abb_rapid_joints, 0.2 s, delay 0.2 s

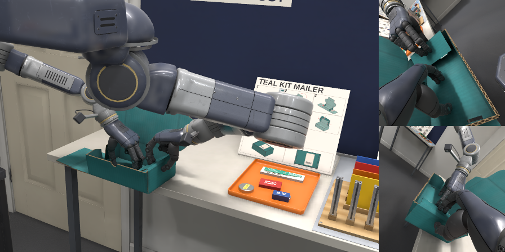R joints 58 75 -111 93 132 -43 -82, 416 -95 862, 1 31 -95, 5 95 31, 28, tips 16 29 122, 23 71 125, 6 72 124, -10 41 61, -21 40 55. L joints 37 77 -113 90 101 -36 -45, 432 37 817, 4 1 -100, -5 100 1, 55, tips 14 -13 124, 24 -84 124, 7 -83 125, -9 -41 64, -21 -40 58. Torso joints 573. Base. Camera -469 -616 1344, 85 41 -33, 45 -89 5
T_ROB_R: MoveAbsJ [57.6,74.7,-111.5,92.6,132.0,-43.3,-81.7], vmax, fine, tool0;
T_ROB_R: g_MoveTo 27.6;
T_ROB_R: Set_thumb [15.7,29.1,122.2];
T_ROB_R: Set_index [22.9,71.0,124.6];
T_ROB_R: Set_middle [6.1,72.3,123.7];
T_ROB_R: Set_ring [-9.9,40.6,61.5];
T_ROB_R: Set_little [-20.9,39.6,55.4];
T_ROB_L: MoveAbsJ [36.6,77.3,-113.1,90.4,100.8,-36.1,-44.6], vmax, fine, tool0;
T_ROB_L: g_MoveTo 54.8;
T_ROB_L: Set_thumb [14.0,-13.4,124.3];
T_ROB_L: Set_index [23.8,-83.7,124.2];
T_ROB_L: Set_middle [6.5,-82.6,124.7];
T_ROB_L: Set_ring [-9.5,-40.9,64.3];
T_ROB_L: Set_little [-20.8,-39.6,57.9];
Set_torso [572.7];
Set_base [0.0,0.0,0.0];

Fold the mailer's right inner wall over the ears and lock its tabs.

T_ROB_R: MoveAbsJ [52.2,81.6,-115.1,94.6,129.4,-38.0,-73.9], vmax, fine, tool0;
T_ROB_R: g_MoveTo 33.5;
T_ROB_R: Set_thumb [15.1,23.9,123.5];
T_ROB_R: Set_index [23.1,71.8,125.0];
T_ROB_R: Set_middle [6.1,74.0,124.4];
T_ROB_R: Set_ring [-9.9,41.1,58.3];
T_ROB_R: Set_little [-21.1,40.6,52.3];
T_ROB_L: MoveAbsJ [35.9,77.0,-114.2,89.5,99.8,-36.1,-44.1], vmax, fine, tool0;
T_ROB_L: g_MoveTo 57.1;
T_ROB_L: Set_thumb [15.1,-11.1,124.1];
T_ROB_L: Set_index [23.9,-82.7,125.3];
T_ROB_L: Set_middle [6.4,-82.8,125.3];
T_ROB_L: Set_ring [-9.5,-40.9,63.9];
T_ROB_L: Set_little [-21.0,-39.5,57.3];
Set_torso [571.2];
Set_base [0.0,0.1,0.0];
